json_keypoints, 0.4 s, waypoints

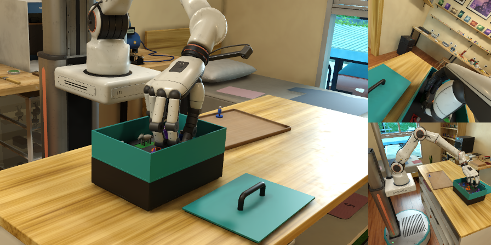R 691 -314 959, 11 -10 -99, 10 -99 11, 33, tips 21 39 176, 34 93 178, 9 94 178, -14 59 86, -31 57 78. Base. Camera 1324 -1031 1314, -62 72 -31, 74 67 6
{"arm": {"points": [678.0, -302.6, 1078.1, 688.4, -287.7, 956.5, 694.0, -340.5, 962.3], "thumb": [20.8, 38.5, 176.2], "index": [33.6, 92.9, 177.9], "middle": [8.5, 93.7, 177.7], "ring": [-13.7, 58.9, 86.4], "little": [-30.6, 56.7, 77.9]}, "base": [0.0, 0.0, 0.000]}

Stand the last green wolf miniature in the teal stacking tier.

{"arm": {"points": [680.2, -303.6, 1076.1, 687.3, -291.9, 954.2, 692.7, -341.3, 960.1], "thumb": [20.7, 40.5, 176.5], "index": [33.8, 92.8, 178.1], "middle": [8.6, 92.6, 177.4], "ring": [-13.8, 59.1, 86.4], "little": [-30.2, 56.7, 77.7]}, "base": [0.0, 0.7, 0.000]}
